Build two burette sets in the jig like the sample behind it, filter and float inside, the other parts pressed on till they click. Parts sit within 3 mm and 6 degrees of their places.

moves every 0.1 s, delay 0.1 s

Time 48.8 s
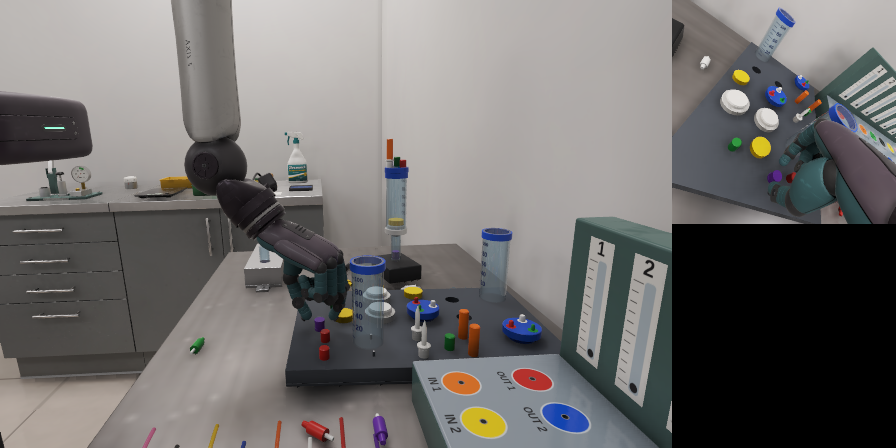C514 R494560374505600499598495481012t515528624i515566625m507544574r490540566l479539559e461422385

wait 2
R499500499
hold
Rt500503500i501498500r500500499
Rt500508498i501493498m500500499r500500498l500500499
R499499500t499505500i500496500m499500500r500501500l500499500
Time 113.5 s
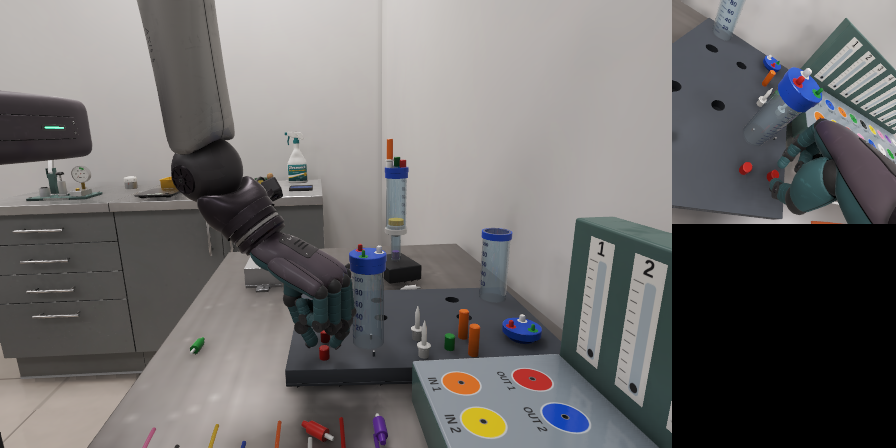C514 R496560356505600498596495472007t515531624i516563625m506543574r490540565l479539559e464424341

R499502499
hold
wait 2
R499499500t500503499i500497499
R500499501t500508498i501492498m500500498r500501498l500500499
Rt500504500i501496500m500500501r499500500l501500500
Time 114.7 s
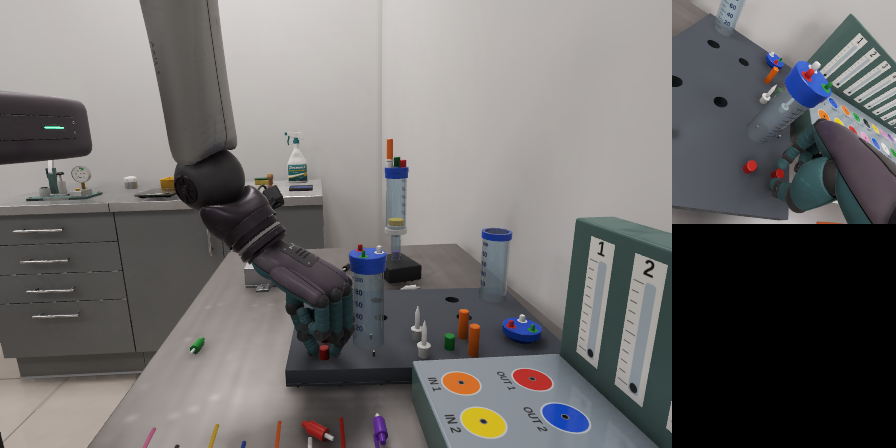C514 R496561356505600498596495472003t515533624i516559625m506544575r490540566l479539560e465426342

Rt500503499i500496498m500500499r500500499
Rt501509497i501491496m500500497r500500497l501500498
Rt501515495i502486494
R499499499m500500497r500500497l501500497
R499492500t501515495m500500497r500500497
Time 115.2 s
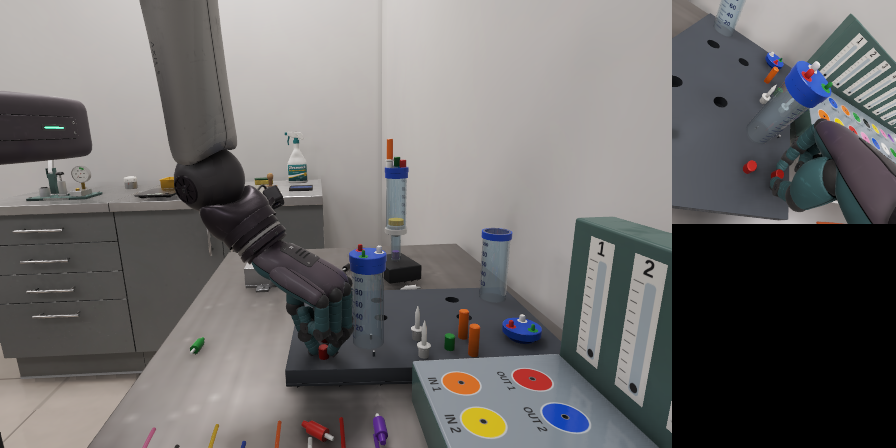C514 R496561356505600498596495472001t515534624i516557625m506544572r490540564l479539558e465426342

R499483500500498500500t502515495m500500497r500500497l501500497e492485495
R499472500500493500500m500500497r500500497e485473492
R499462500501487499500e477464489
R501454501501482499500m500500497r500500497l500500498e470456488
R502450503501479500500e465453487
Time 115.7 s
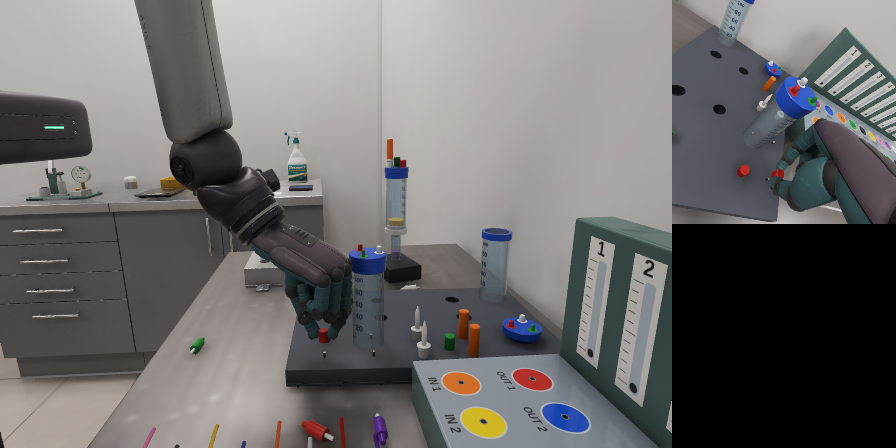C514 R496554356505600499597495477000t515535624i516557625m507544568r491540560l480539555e461419340

R504448504500478500500e461454488
R506448506500477500500m500500497r499501498l500501498e460457488
R509449509500477500500e460462488
R512451511500478500500e463469487
R516458515500479500500m500501498r500502499l500501499
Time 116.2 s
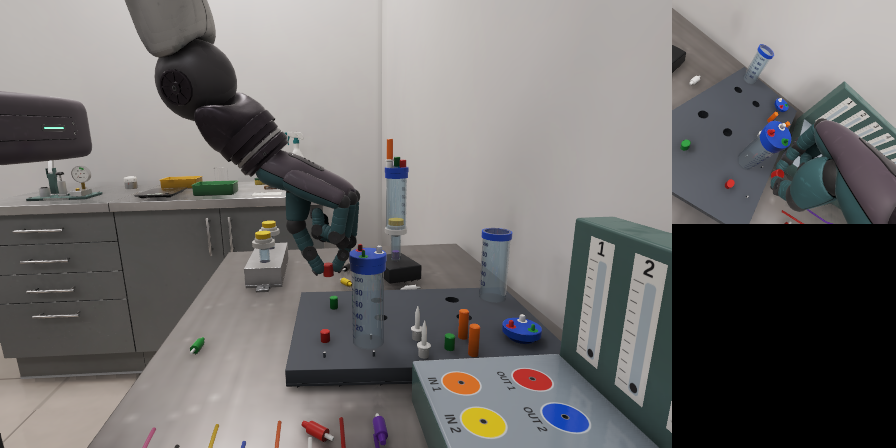C514 R499534359505600501600494508000t515535624i516557625m507544564r490540557l479540552e446401335

R519467517500481500500
R520482518500483500500
R519495517500486500500
R514506513500489499500
R508511508500493499500
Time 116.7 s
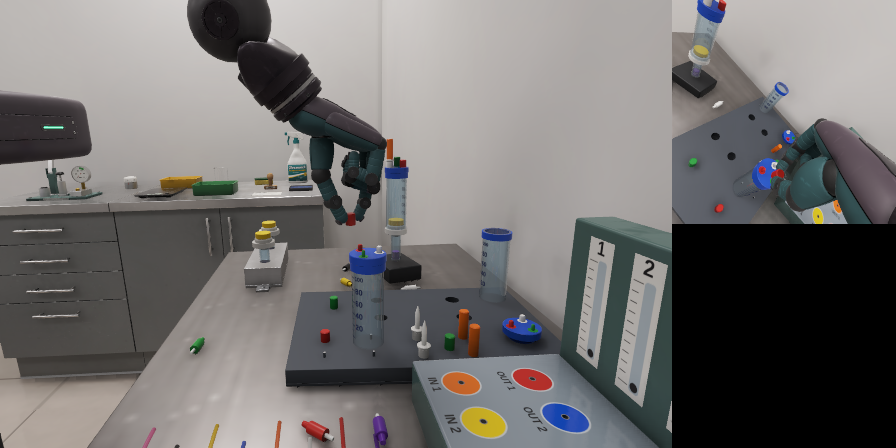C514 R506523366505600502594495533001t515535624i516557625m507545562r490542556l478541551e440396330

R503510504
R500505501501498500500
hold
hold
hold
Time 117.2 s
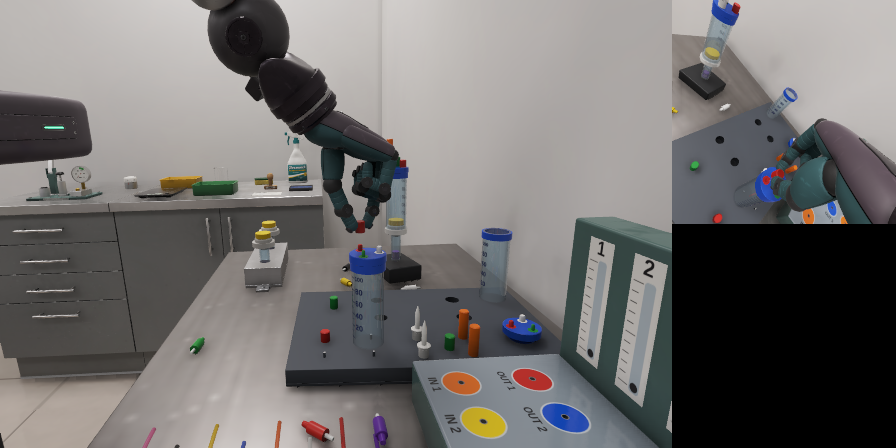C514 R508526368505600502592494539001t515535624i516557625m507545562r490542556l478541551e443400328

R499500500
R499502500
R499507500500500501500
R500510500500500502500
R500511500
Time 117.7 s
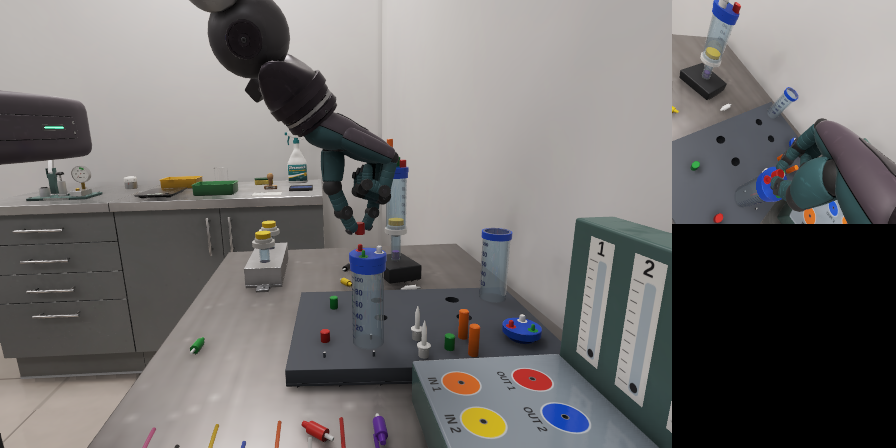C514 R508527368505600503592495539001t515535624i516557625m507545562r490542556l478541551e443401327

R500510499
R499509499
R498507499
hold
hold
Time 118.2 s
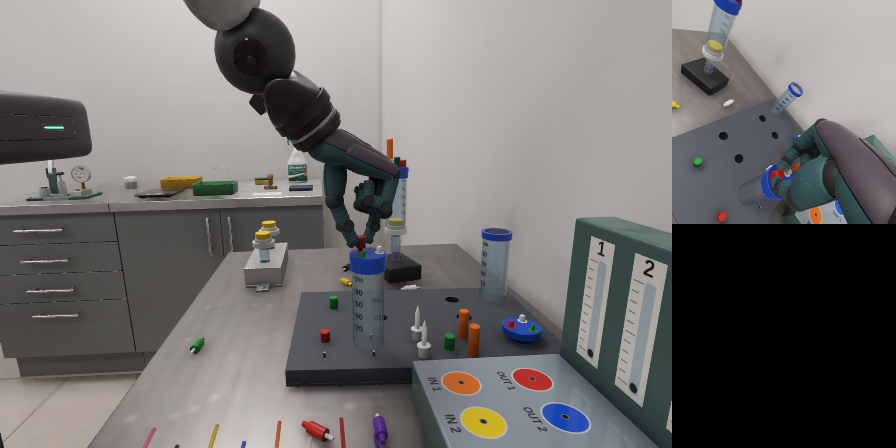C514 R508531368503600503592496539001t515535624i516557625m507545562r490542556l478541551e446404327

hold
R499500500
Rt503515495r499501500l500501500
hold
hold
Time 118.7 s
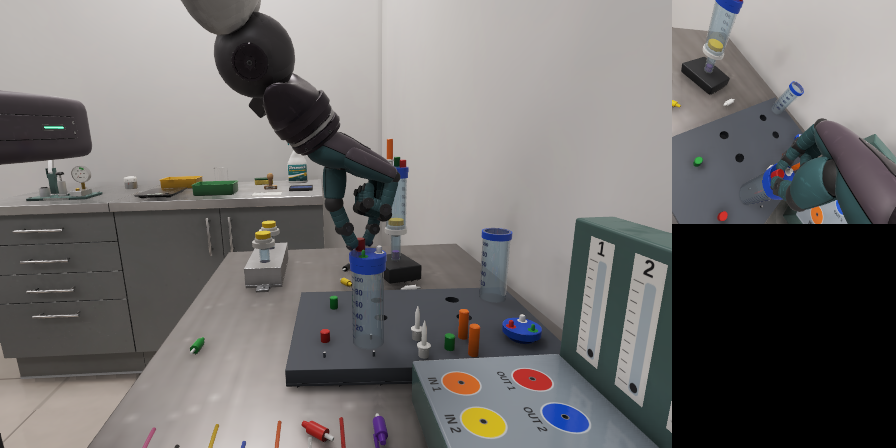C514 R508531368503600503592496539001t515535624i516557625m507545562r490542556l478541551e446405327

Rt501507498i501493498
Rt499500500i500499500r501500500l500499500
Rt500498500i500502500
Rt500496500i500504500
Rt500495500i499506500m500500502r500499502l501500501
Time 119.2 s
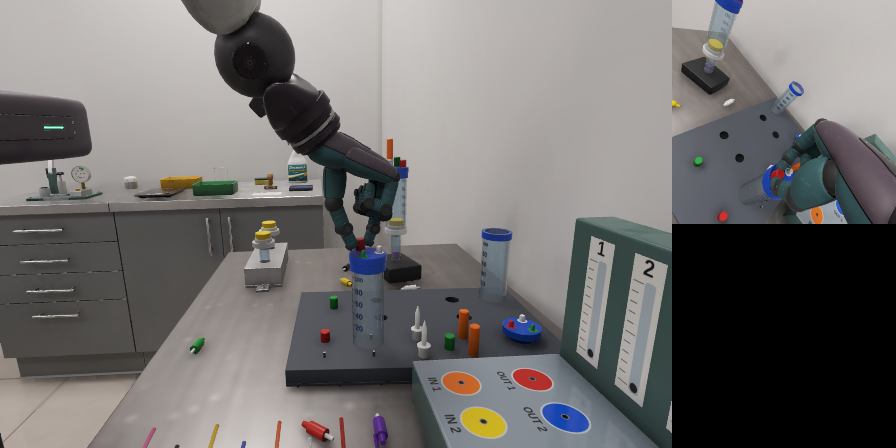C514 R508531368503600503592496539003t515533624i516558625m507545562r490543556l478541551e446405327

Rt500495500i499506500m500497504r499500504l500500503
Rt500497500m500500505r499499505l501499503
Rm500498505r500499503l501498506
R499497500m500500507r500497504
R499493500r500499504l500500503
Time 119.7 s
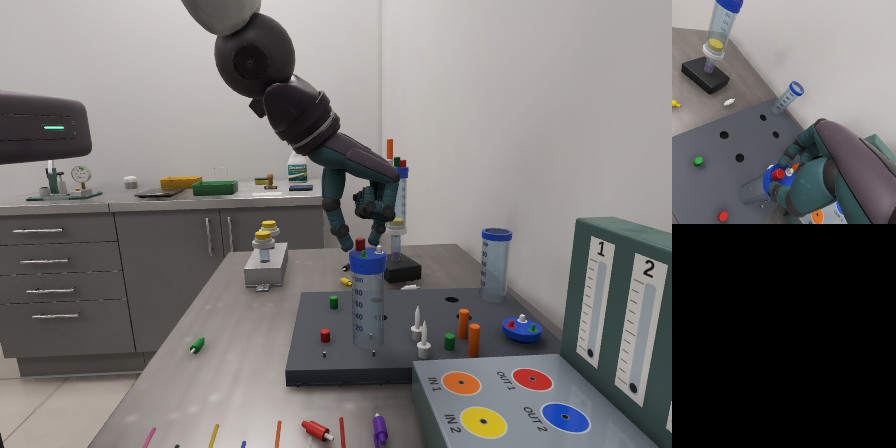C514 R508531368503600503592496539011t515528624i515565625m507544567r490542561l478540555e446405327

R500490500t500488500i500512500m499501504r500499504l500500502
R502487501
R506486503500500501500m500500501
R512486505500500502500t500496500m500500501
R516489507499500503500
